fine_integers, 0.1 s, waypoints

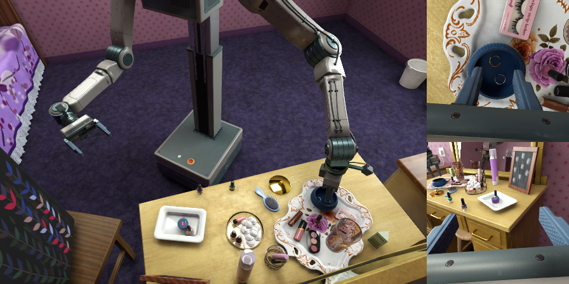R 671 8 941, 17 98 -10, 99 -17 0, 106. L 379 811 836, 6 20 -98, 100 -2 5, 40. Camera 972 683 1655, -55 -32 -77, -49 87 -1
67110,773,94111,-14195,-11912,-12761,10634,37904,81058,83623,-21539,-21293,-2719,3963

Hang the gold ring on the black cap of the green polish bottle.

67056,729,94103,-14157,-11918,-12817,10634,37885,81244,83863,-20826,-22601,-1653,3396
